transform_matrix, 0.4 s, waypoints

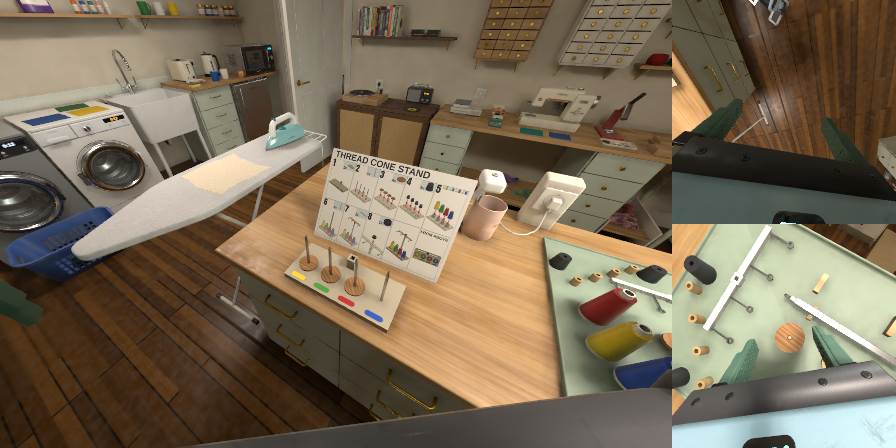R 266 -799 95, 6 -49 -87, -99 -16 2, 76. L 280 396 311, 0 -1 -100, -43 90 0, 110. Base. Camera 146 -8 565, 74 -7 -67, -10 -100 0
right matrix: 0.148 -0.987 0.062 0.266 -0.857 -0.159 -0.490 -0.799 0.493 0.019 -0.870 0.095; gripper: 0.076
left matrix: -0.903 -0.429 0.000 0.280 -0.429 0.903 -0.005 0.396 0.002 -0.005 -1.000 0.311; gripper: 0.110
base: 0.000 0.000 0.000

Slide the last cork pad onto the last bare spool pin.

right matrix: 0.137 -0.989 0.057 0.263 -0.854 -0.147 -0.499 -0.806 0.502 0.020 -0.865 0.059
left matrix: -0.904 -0.428 -0.003 0.281 -0.428 0.904 -0.010 0.396 0.007 -0.008 -1.000 0.311
